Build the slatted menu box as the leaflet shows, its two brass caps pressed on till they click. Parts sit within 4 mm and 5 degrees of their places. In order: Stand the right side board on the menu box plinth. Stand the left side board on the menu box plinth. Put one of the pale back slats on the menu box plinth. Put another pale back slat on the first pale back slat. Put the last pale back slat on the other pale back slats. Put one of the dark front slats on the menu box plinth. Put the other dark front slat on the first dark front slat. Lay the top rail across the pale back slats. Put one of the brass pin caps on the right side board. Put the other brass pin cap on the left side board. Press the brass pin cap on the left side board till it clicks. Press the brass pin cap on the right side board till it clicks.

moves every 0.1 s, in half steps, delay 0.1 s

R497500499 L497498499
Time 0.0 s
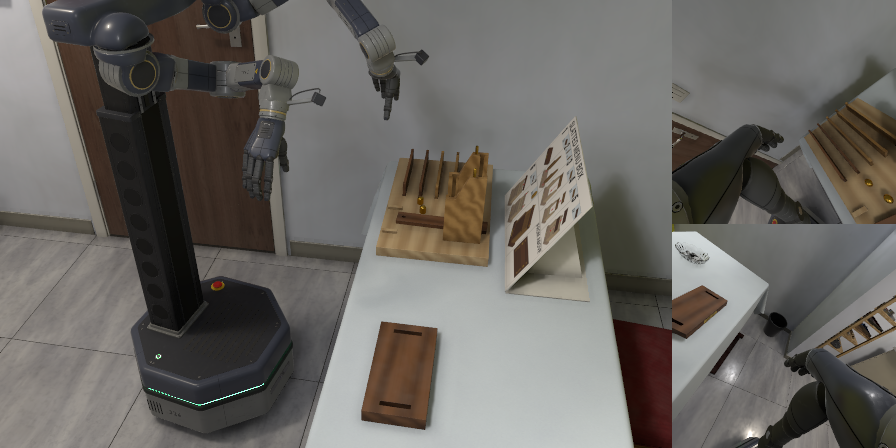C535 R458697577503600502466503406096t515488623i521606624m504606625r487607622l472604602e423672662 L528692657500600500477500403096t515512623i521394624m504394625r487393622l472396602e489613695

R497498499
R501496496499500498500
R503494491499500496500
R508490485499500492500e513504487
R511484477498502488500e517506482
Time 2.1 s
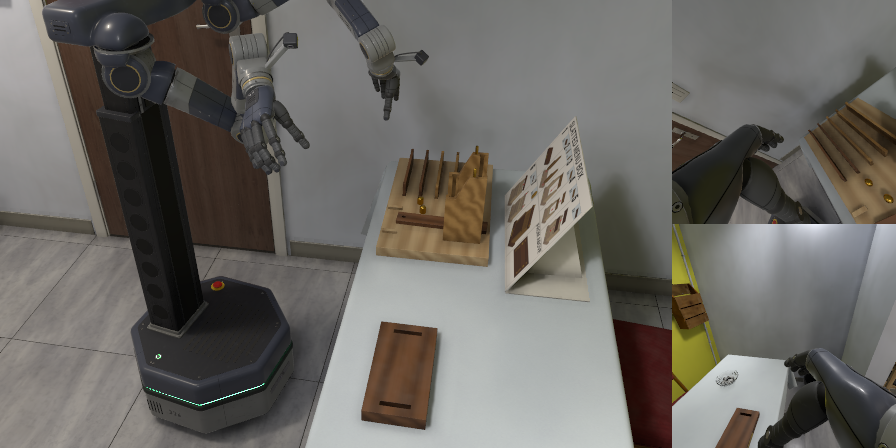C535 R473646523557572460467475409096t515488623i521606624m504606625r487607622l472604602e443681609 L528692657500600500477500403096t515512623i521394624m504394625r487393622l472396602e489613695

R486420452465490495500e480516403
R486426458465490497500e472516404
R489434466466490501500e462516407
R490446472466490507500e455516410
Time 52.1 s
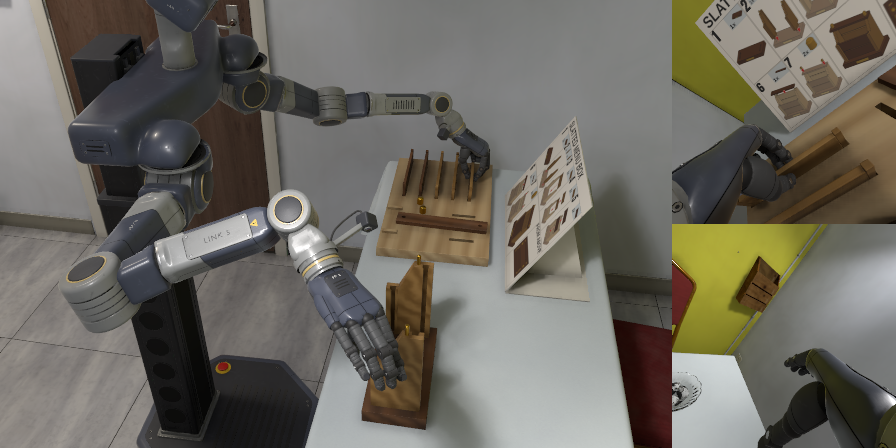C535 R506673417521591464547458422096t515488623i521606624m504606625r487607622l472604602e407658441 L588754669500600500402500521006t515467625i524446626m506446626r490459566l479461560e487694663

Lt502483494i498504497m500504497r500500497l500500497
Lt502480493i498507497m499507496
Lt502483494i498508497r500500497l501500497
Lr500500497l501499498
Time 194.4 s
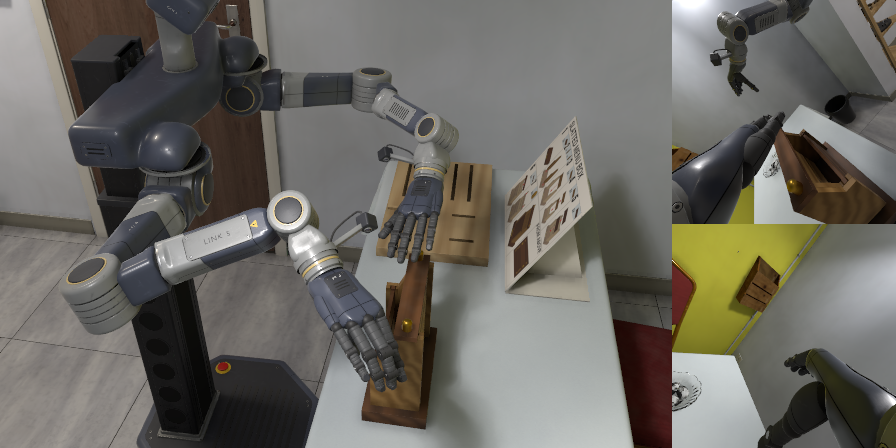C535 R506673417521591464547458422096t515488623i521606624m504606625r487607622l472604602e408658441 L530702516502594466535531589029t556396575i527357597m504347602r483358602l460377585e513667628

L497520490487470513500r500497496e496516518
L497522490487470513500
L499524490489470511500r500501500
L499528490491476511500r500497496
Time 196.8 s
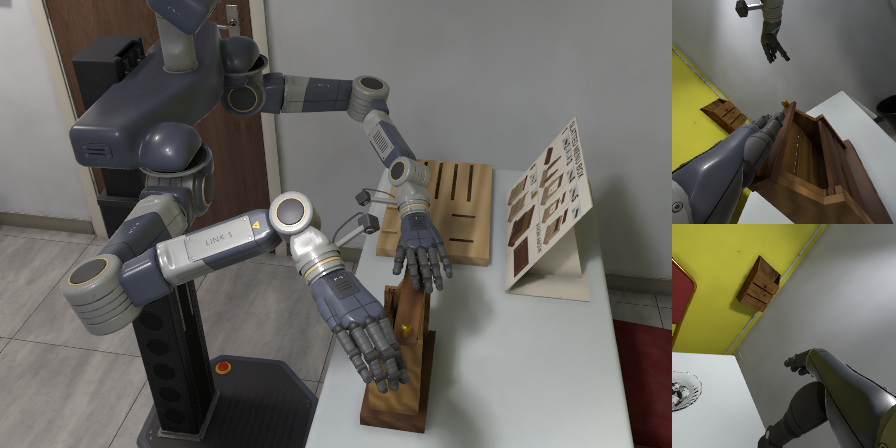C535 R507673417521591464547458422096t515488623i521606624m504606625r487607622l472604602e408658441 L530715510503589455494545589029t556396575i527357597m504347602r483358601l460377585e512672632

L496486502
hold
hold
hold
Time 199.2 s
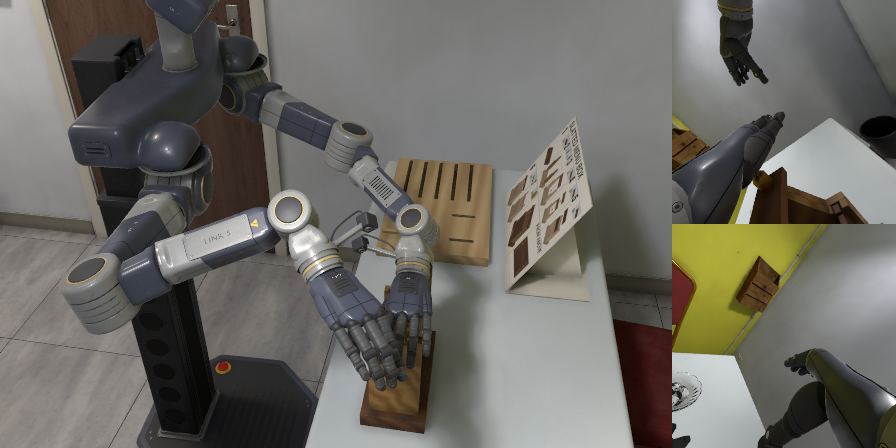C535 R506673417521591464547458422096t515488623i521606624m504606625r487607622l472604602e408658441 L517714460491589455517546587029t556396575i527357597m504347602r483358601l460377585e499676576

L496506502500500498500
L498518504
L498526504
L496528502
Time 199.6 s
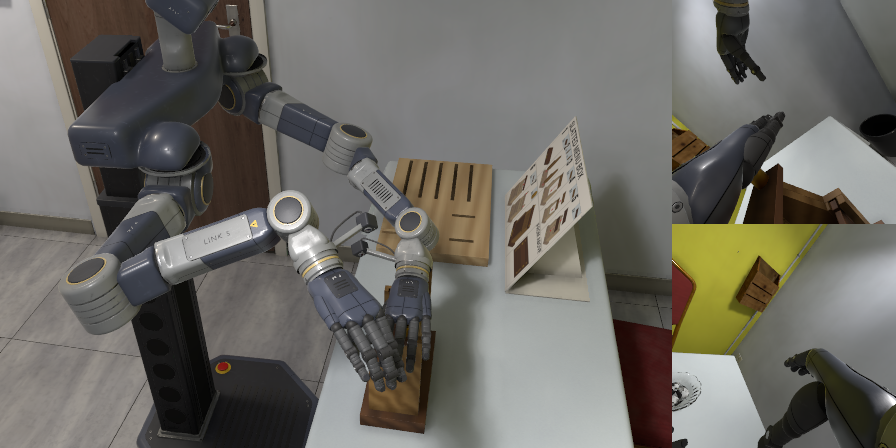C535 R506673417521591464547458422096t515488623i521606624m504606625r487607622l472604602e408658441 L517717460491589455517546587029t556396575i527357597m504347602r483358601l460377585e498678575

L496534502
L496544504
L496540504
L499530506
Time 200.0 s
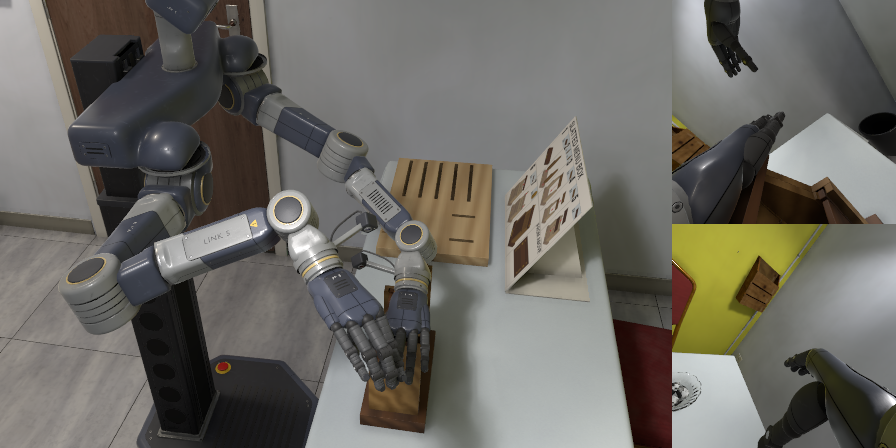C535 R506673418522591464547458422096t515488623i521606624m504606625r487607622l472604602e408658441 L517723459491589454517546587029t556396575i527357597m504347602r483358601l460377585e495680573

L499514506
L498488502
L498464500
L498446502e519472510
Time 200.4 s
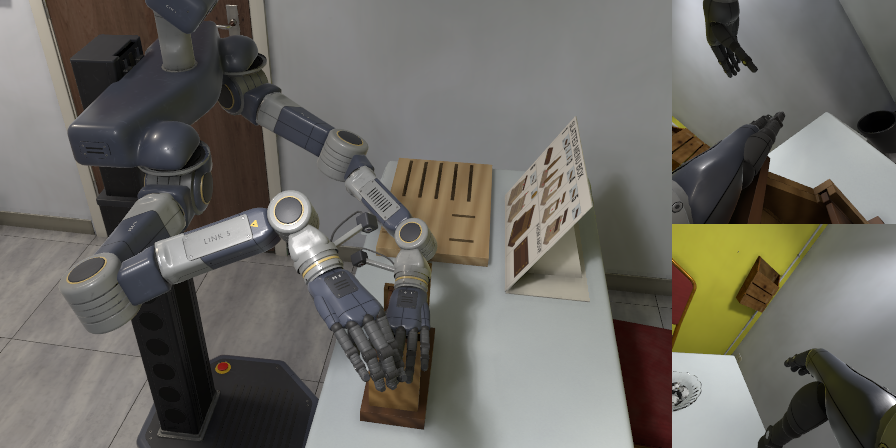C535 R507674417521591464547458422096t515488623i521606624m504606625r487607622l472604602e408658441 L517720460492589456517545588029t556396575i527357597m504347602r483358601l460377585e497679575

L497450506e515474507
hold
hold
L498498502
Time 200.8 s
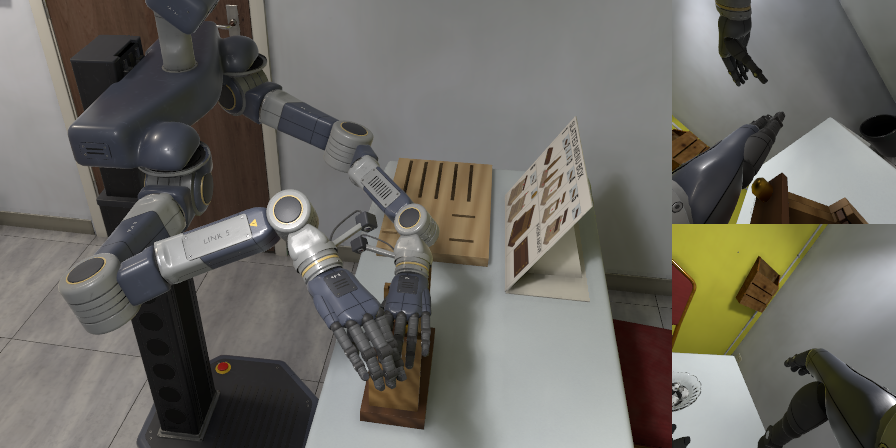C535 R506673417522591464547458422096t515488623i521606624m504606625r487607622l472604602e408658441 L517714460491589455517546587029t556396575i527357597m504347602r483358601l460377585e499676576

hold
hold
L496486504
L498472504
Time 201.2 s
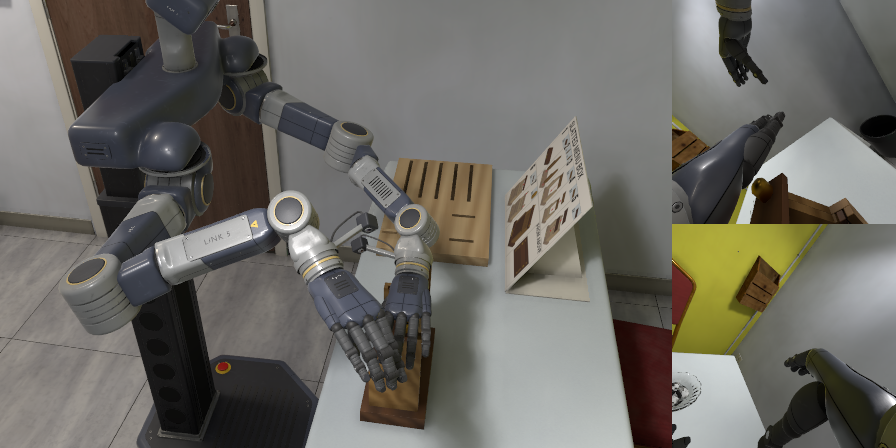C535 R506673417521591464547458422096t515488623i521606624m504606625r487607622l472604602e408658441 L517713460491589455517546587029t556396575i527357597m504347602r483358601l460377585e499675576

L498450504
L496432502
L498422502
L496426504
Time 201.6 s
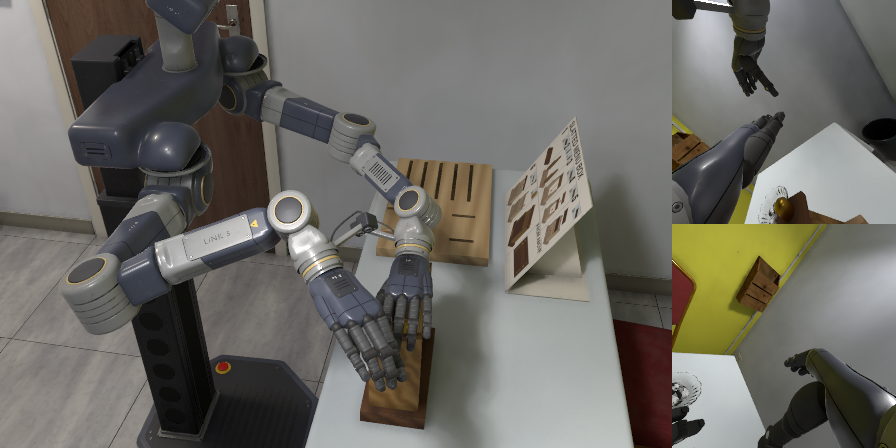C535 R506673417521591464547458422096t515488623i521606624m504606625r487607622l472604602e408658441 L517700460491589455517546587029t556396575i527357597m504347602r483358601l460377585e501669577

L496444504e504466496
L498464502e499472494
L498482502e497488494
hold
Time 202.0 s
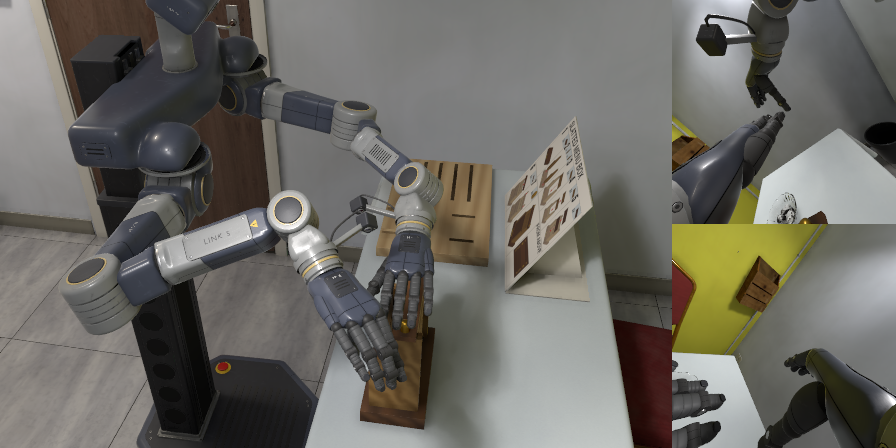C535 R506673417521591464547458422096t515488623i521606624m504606625r487607622l472604602e408658441 L517691460491589455517546587029t556396575i527357597m504347602r483358601l460377585e502663577

hold
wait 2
Lt510508504i500505505m500502502
Lt523532520i499516516m501513511r500522515l500508508
Lt514562537i498526521m502529519r503571516l506541520
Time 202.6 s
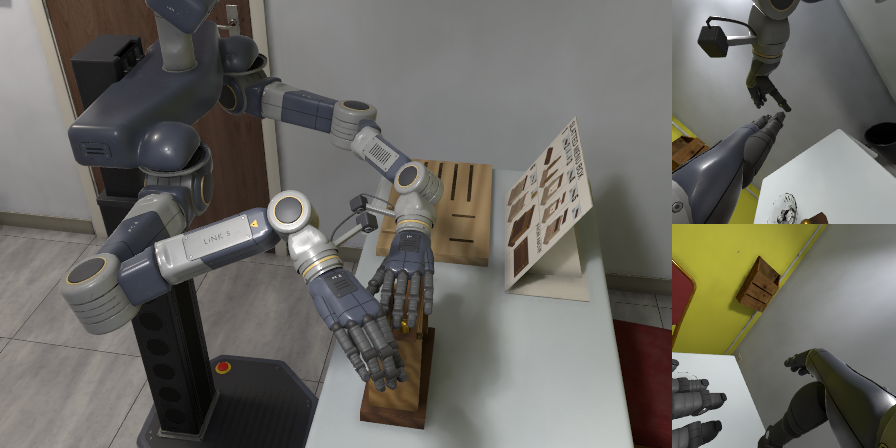C535 R506673417521591464547458422096t515488623i521606624m504606625r487607622l472604602e408658441 L517691460491589455517546587031t561401577i526360600m504348604r483358602l460377585e502663577

Lt480585545i498526519m502535519r507597482l515575501
Lt441585529i499518511m501532511r506572452l517570471
Lt446555512i499513506r504529451l504540457
Lt467529498l505510474
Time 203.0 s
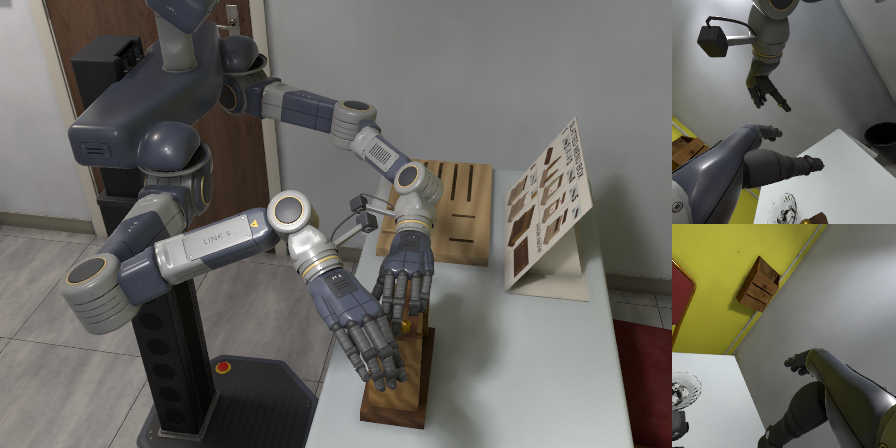C535 R506673417521591464547458422096t515488623i521606624m504606625r487607622l472604602e408658441 L517691460491589455517546587091t536495626i524388622m506389625r490459581l473459579e502663577

Lr500500492l504500490
L498496504t496496500i500504501m500505500r500500498l503500496
L498492504504500498500t498485501i500510500m500512500l502499497
L500490504508500495500t498484501m500513500
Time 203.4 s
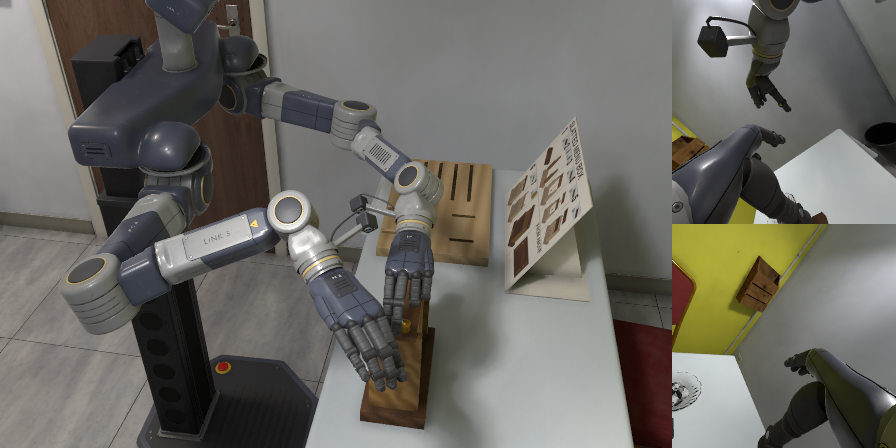C535 R506673417521591464547458422096t515488623i521606624m504606625r487607622l472604602e408658441 L517691460491589456517545588094t516508624i523401626m506396625r490460566l479461560e502663577

L501490506513498493500t499487500i500506498m500512500
L501490510519496490500t500488500i500508499m500512500
L499492516525496484500t500493500i500512500m500512500
L500494522528496479500t500493500i500513500m500512500
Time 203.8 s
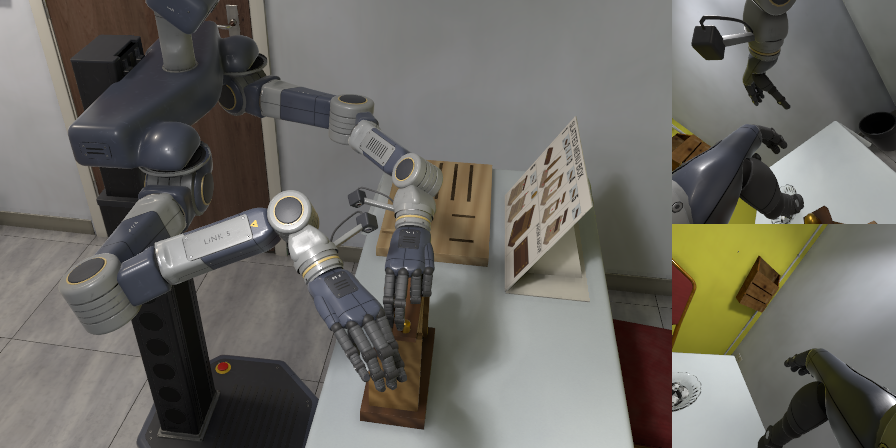C535 R506673417521591464547458422096t515488623i521606624m504606625r487607622l472604602e408658441 L518690461498594466518533593061t515489624i523412625m506413625r490460566l479461559e500656575

L496498524528496477500i500505500m500505500
L494502527528496475500i500505500m500505500
L494506527524496476500t500497500
L494510525518498480500t500497500r500500499
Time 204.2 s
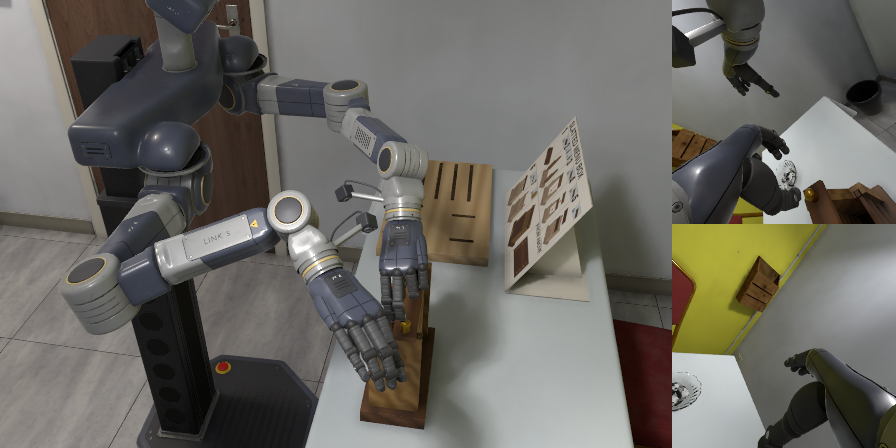C535 R506673417521591464547458422096t515488623i521606624m504606625r487607622l472604602e408658441 L519690467516598487519510598047t515485624i523422625m506422625r490460566l479461559e498648574

L498516518511500487500t500498500r500500499e496484500
L499518510505500494500r501500500e496494496
L499510506r500500501e498500496
Le500506496
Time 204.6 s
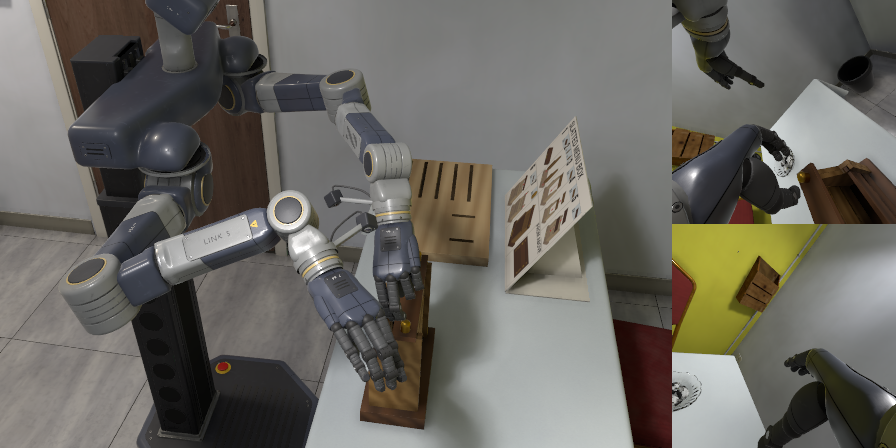C535 R506673417521591464547458422096t515488623i521606624m504606625r487607622l472604602e408658441 L519694470524597494519501598043t515482624i523424625m506424625r490460566l479461559e498645574

L498498504500500498500
hold
hold
L500506502502498500500t500496500i500504500m500504500
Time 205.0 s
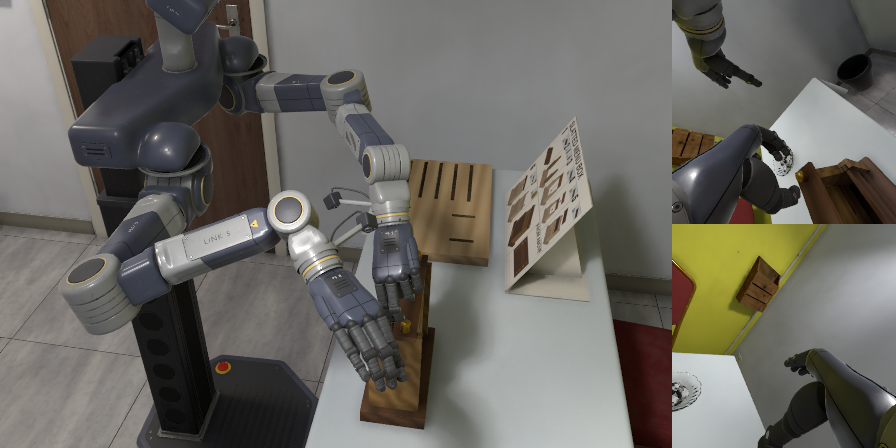C535 R506673417521591464547458422096t515488623i521606624m504606625r487607622l472604602e408658441 L519694470525597494519501598043t515482624i523424625m506424625r490460566l479461559e499646574

L504518502t500495500i500505500m500505500
L508534501502500498500t500495500i500505500m500505500
L510542501t500496500i500505500m500505500
L508536501t500496500i500505500m500505500
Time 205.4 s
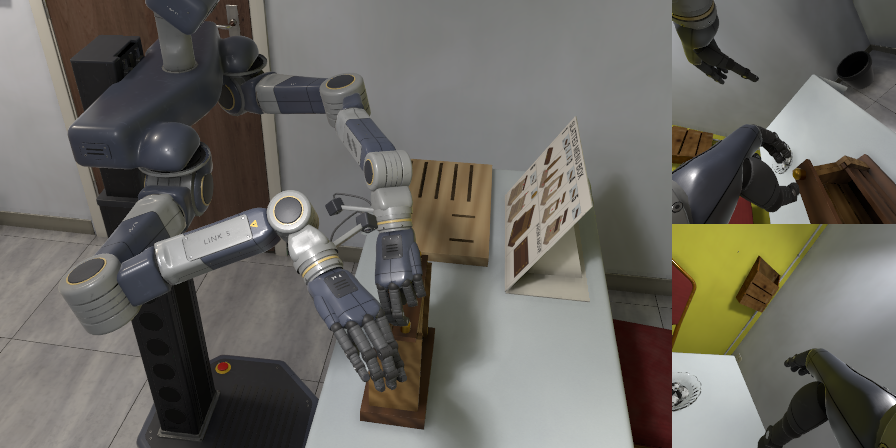C535 R506673417521591464547458422096t515488623i521606624m504606625r487607622l472604602e408658441 L521699470526597496518499598033t515478624i523429625m506429625r490460566l479461559e498650573

L504524502t500496500i500505500m500505500
L500510502t500496500i500505500m500505500
Lt500495500i500505500m500505500
Lt500495500i500505500m500505500
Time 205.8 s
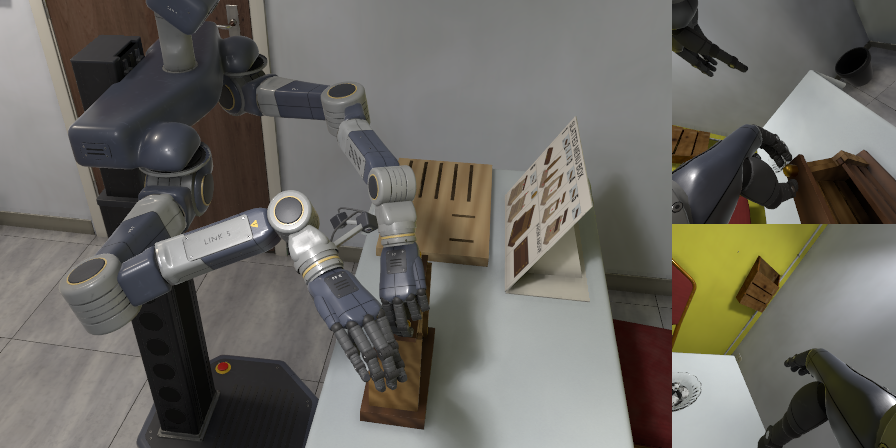C535 R506673417521591464547458422096t515488623i521606624m504606625r487607622l472604602e408658441 L522704470526597496518499598022t515473625i523436625m506435625r490460566l479461559e498652572

Lt500495500i500505500m500505500
Lt500495500i500505500m500505500
Lt500495500i500505500m500505500
Lt500499500i500501500m501500500
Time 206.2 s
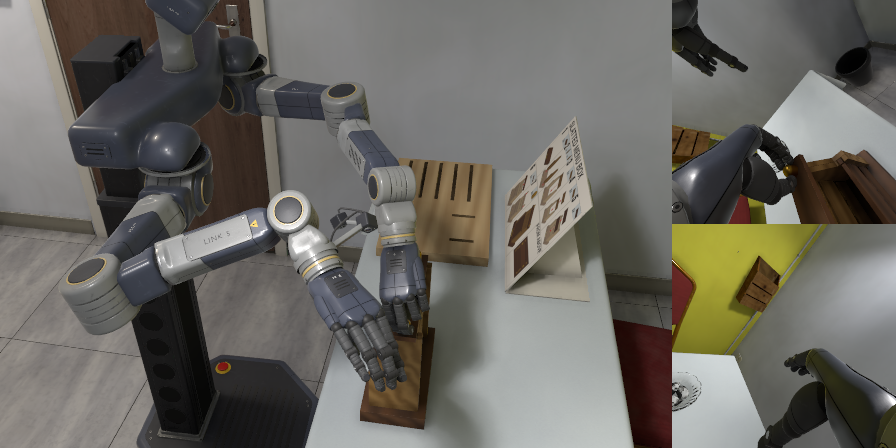C535 R506673417521591464547458422096t515488623i521606624m504606625r487607622l472604602e408658441 L522704470526597496518499598013t515469625i524440626m506441626r490460566l479461559e498652572

Lt500492497i499504498m500502498r500500499
Lt501485495i499507497m500505497r500500497l500500497
Lt502481493i498509496m499508496l501500497
Lt502483494r500500497
Li498509497r500500497l501499498
